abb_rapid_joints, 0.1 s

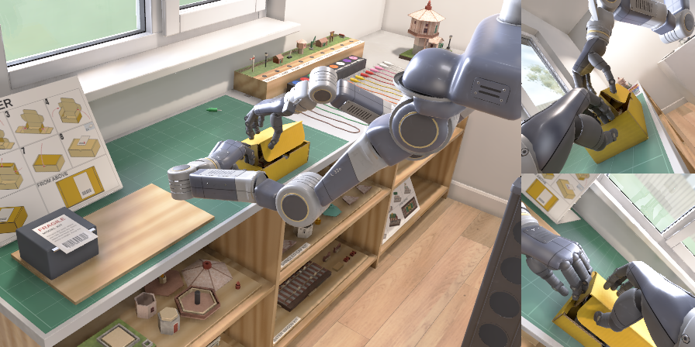R joints -4 37 -38 87 -4 -78 34, 567 21 884, 18 1 -98, 97 15 18, 45, tips 16 14 125, 21 71 125, 4 78 125, -12 72 122, -27 74 109. L joints 13 45 -6 30 89 -94 -107, 564 78 825, 7 -75 -66, -4 66 -75, 16, tips 15 -32 124, 21 -62 125, 6 -62 125, -12 -63 121, -28 -65 109. Torso joints 547. Base. Camera -250 1116 1572, 51 -70 -50, -78 -62 6
T_ROB_R: MoveAbsJ [-3.9,37.2,-38.2,87.3,-4.3,-77.6,34.5], vmax, fine, tool0;
T_ROB_R: g_MoveTo 45.2;
T_ROB_R: Set_thumb [16.0,14.4,124.6];
T_ROB_R: Set_index [20.8,70.9,124.6];
T_ROB_R: Set_middle [3.9,78.4,125.1];
T_ROB_R: Set_ring [-12.5,71.9,121.8];
T_ROB_R: Set_little [-27.2,74.0,109.4];
T_ROB_L: MoveAbsJ [13.4,44.6,-6.5,29.9,88.8,-94.2,-107.0], vmax, fine, tool0;
T_ROB_L: g_MoveTo 15.6;
T_ROB_L: Set_thumb [15.0,-31.6,124.2];
T_ROB_L: Set_index [20.8,-62.2,124.9];
T_ROB_L: Set_middle [5.5,-62.2,125.4];
T_ROB_L: Set_ring [-12.0,-62.6,121.3];
T_ROB_L: Set_little [-27.7,-64.7,109.3];
Set_torso [547.2];
Set_base [0.0,0.0,0.0];

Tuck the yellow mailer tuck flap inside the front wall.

T_ROB_R: MoveAbsJ [-2.8,36.4,-38.7,86.8,-4.6,-74.6,32.8], vmax, fine, tool0;
T_ROB_R: g_MoveTo 30.1;
T_ROB_R: Set_thumb [15.2,26.9,123.4];
T_ROB_R: Set_index [20.8,70.7,124.5];
T_ROB_R: Set_middle [3.9,79.0,124.4];
T_ROB_R: Set_ring [-12.5,72.1,121.8];
T_ROB_R: Set_little [-27.2,73.8,109.4];
T_ROB_L: MoveAbsJ [13.2,44.6,-7.0,28.6,87.7,-93.9,-107.4], vmax, fine, tool0;
T_ROB_L: g_MoveTo 0.1;
T_ROB_L: Set_thumb [15.2,-31.2,124.2];
T_ROB_L: Set_index [20.7,-61.3,125.7];
T_ROB_L: Set_middle [4.7,-44.3,117.4];
T_ROB_L: Set_ring [-12.5,-62.7,121.5];
T_ROB_L: Set_little [-27.7,-64.6,109.3];
Set_torso [546.4];
Set_base [-0.1,0.0,0.0];
